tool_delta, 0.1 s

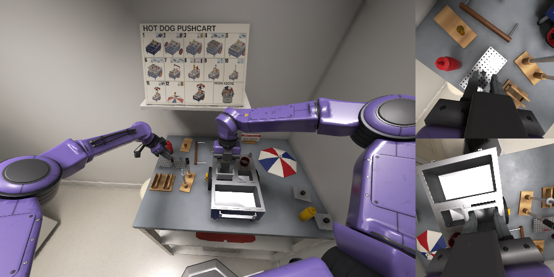R 69 475 327, -1 98 -21, -100 0 6, 39. L -211 571 484, 36 92 17, 43 0 -90, 29. Base. Head -12 43. Camera 656, 0 68 73, 100 0 0

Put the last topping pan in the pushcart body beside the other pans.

R498500507500500500509 L500500500500500500500 B500500500
